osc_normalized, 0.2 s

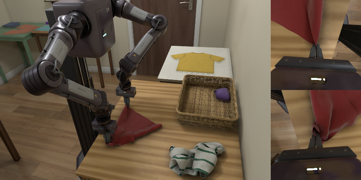R 195 -294 23, 0 0 -100, 100 0 0, 2. L 195 5 24, 0 0 -100, -100 0 0, 2. Base. Camera 621 -984 820, -29 79 -54, 95 30 -8

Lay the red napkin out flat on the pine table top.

[0.002, 0.006, 0.001, 0.000, 0.000, 0.000, 1.00, -0.004, 0.006, 0.003, 0.000, 0.000, 0.000, 1.00, 0.000, 0.000, 0.000]
